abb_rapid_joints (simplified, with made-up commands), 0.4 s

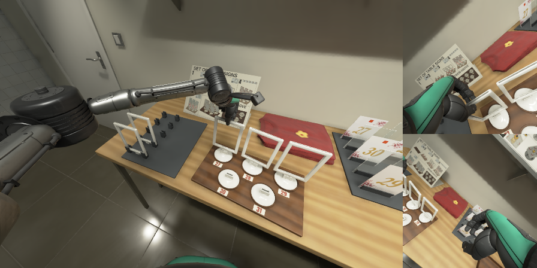R joints 100 121 -50 123 -77 95 -162, 239 -471 454, 1 0 -100, 98 -21 1, 22, tips 15 28 124, 24 65 125, 6 65 125, -10 40 66, -21 39 59. L joints 87 20 -86 90 54 -65 52, 545 -66 225, 6 -2 -100, -91 41 -6, 4, tips 15 -36 124, 23 -55 126, 6 -55 125, -10 -43 56, -22 -42 51. Torso joints 353. Base. Head 4 41. Camera 98 6 566, 73 6 -68, 8 -100 0
T_ROB_R: MoveAbsJ [99.7,120.7,-50.1,123.3,-77.3,94.7,-162.3], v10, fine, tool0;
T_ROB_R: g_MoveTo 21.9;
T_ROB_R: Set_thumb [14.7,28.3,123.9];
T_ROB_R: Set_index [24.0,65.0,125.4];
T_ROB_R: Set_middle [6.0,65.4,125.2];
T_ROB_R: Set_ring [-9.9,39.9,65.8];
T_ROB_R: Set_little [-21.4,39.0,59.3];
T_ROB_L: MoveAbsJ [86.8,19.7,-86.0,89.8,54.3,-65.0,52.1], v10, fine, tool0;
T_ROB_L: g_MoveTo 4.0;
T_ROB_L: Set_thumb [14.8,-36.1,124.2];
T_ROB_L: Set_index [23.5,-54.7,125.5];
T_ROB_L: Set_middle [6.1,-55.3,125.1];
T_ROB_L: Set_ring [-10.0,-43.2,55.7];
T_ROB_L: Set_little [-21.8,-41.5,50.9];
Set_torso [352.6];
Set_base [0.0,0.0,0.0];
Set_head [4.3,41.2];

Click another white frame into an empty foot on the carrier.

T_ROB_R: MoveAbsJ [99.7,120.9,-50.5,123.5,-77.4,94.4,-162.3], v10, fine, tool0;
T_ROB_R: g_MoveTo 22.2;
T_ROB_R: Set_thumb [14.7,28.1,124.0];
T_ROB_R: Set_index [24.2,65.0,125.6];
T_ROB_R: Set_middle [6.0,65.6,125.2];
T_ROB_R: Set_little [-20.8,38.9,58.8];
T_ROB_L: MoveAbsJ [87.1,19.7,-87.4,89.5,54.3,-63.9,52.8], v20, fine, tool0;
T_ROB_L: g_MoveTo 0.0;
T_ROB_L: Set_thumb [20.7,-79.4,97.0];
T_ROB_L: Set_index [18.0,-31.2,113.5];
T_ROB_L: Set_middle [4.2,-33.8,112.0];
T_ROB_L: Set_ring [-10.3,-42.7,55.9];
T_ROB_L: Set_little [-21.8,-41.5,51.8];
Set_torso [354.1];
Set_base [-0.1,-0.1,0.0];
